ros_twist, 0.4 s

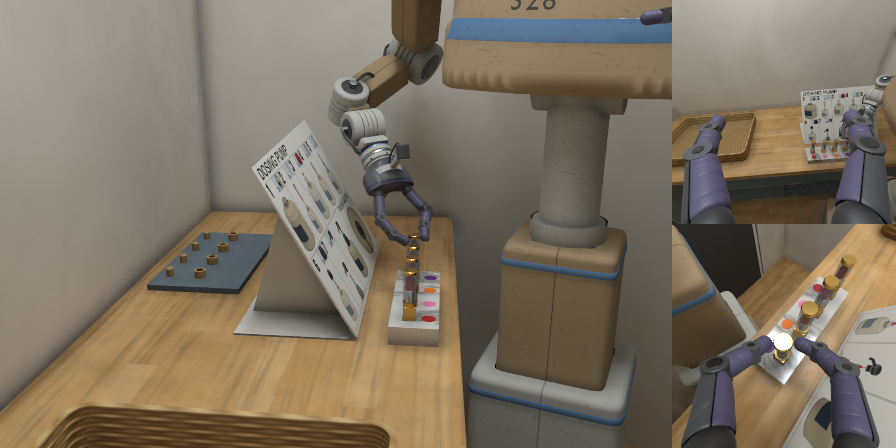R 125 -235 966, 43 59 -68, 81 -59 0, 24, tips 0 -21 146, 0 19 147. L 310 131 1329, 29 -95 -15, -96 -29 -3, 126, tips 0 75 146, 0 -74 147. Base. Camera 1201 169 1354, -85 -43 -30, -45 89 -1

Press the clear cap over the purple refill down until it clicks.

right_twist: {linear: {x: 0.000, y: 0.003, z: 0.043}, angular: {x: 0.00, y: 0.00, z: 0.00}}
right_gripper: {position: 0.026}
right_thumb: {thumb_x: 0.000, thumb_y: 0.000, thumb_z: 0.000}
right_index: {index_x: 0.000, index_y: 0.002, index_z: 0.000}
left_twist: {linear: {x: 0.000, y: 0.000, z: 0.000}, angular: {x: 0.00, y: 0.00, z: 0.00}}
left_gripper: {position: 0.126}
left_thumb: {thumb_x: 0.000, thumb_y: 0.000, thumb_z: 0.000}
left_index: {index_x: 0.000, index_y: 0.000, index_z: 0.000}
cmd_vel: {linear: {x: 0.000, y: 0.000}, angular: {z: 0.000}}
